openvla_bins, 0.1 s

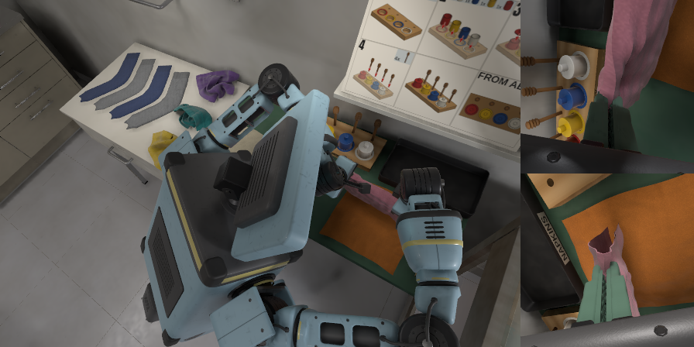R 407 95 866, 29 35 89, -62 78 -10, 2. L 269 5 947, 53 -4 84, -43 85 31, 2. Base. Camera 1813, -15 -50 -85

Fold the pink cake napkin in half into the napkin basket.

133 125 129 131 129 124 0 132 127 128 129 128 125 8 128 128 128
